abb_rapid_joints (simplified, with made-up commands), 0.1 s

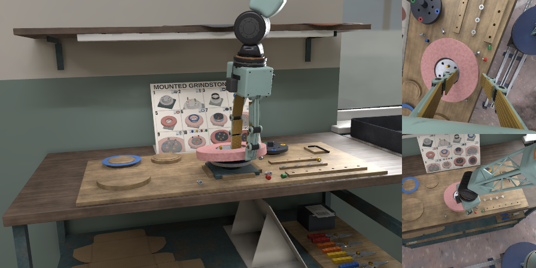R joints -49 28 118 -11 28 140, 503 498 110, 15 3 -99, -98 -16 -15, 79. Torso joints 25. Base. Camera -508 852 381, 95 -21 -21, -23 -97 -3
MoveAbsJ [-49.1,27.9,117.6,-11.4,28.4,139.6], v10, fine, tool0;
g_MoveTo 78.8;
Set_torso [24.7];
Set_base [0.0,0.0,0.0];

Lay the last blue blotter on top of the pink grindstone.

MoveAbsJ [-48.3,27.2,115.3,-7.4,32.5,135.1], v200, fine, tool0;
Set_base [-0.1,0.0,0.0];
